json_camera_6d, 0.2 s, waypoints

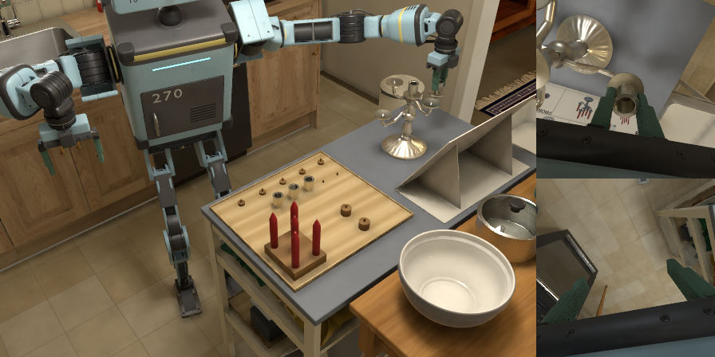R -483 -39 1330, 4 78 63, 93 -26 26, 110. L 560 -309 1732, 4 78 63, 74 -44 50, 29. Base. Camera 1077, -4 -78 -63
{"right": {"position": [-0.483, -0.039, 1.330], "rotation": [-0.369, -0.574, 0.730, 0.928, -0.263, 0.263], "gripper": 0.110}, "left": {"position": [0.560, -0.309, 1.732], "rotation": [-0.668, -0.446, 0.596, 0.743, -0.445, 0.500], "gripper": 0.029}, "base": [0.000, 0.000, 0.000]}

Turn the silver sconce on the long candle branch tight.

{"right": {"position": [-0.483, -0.039, 1.330], "rotation": [-0.369, -0.574, 0.731, 0.928, -0.263, 0.263], "gripper": 0.110}, "left": {"position": [0.559, -0.309, 1.734], "rotation": [-0.241, -0.602, 0.761, 0.970, -0.183, 0.163], "gripper": 0.000}, "base": [0.000, 0.000, 0.000]}
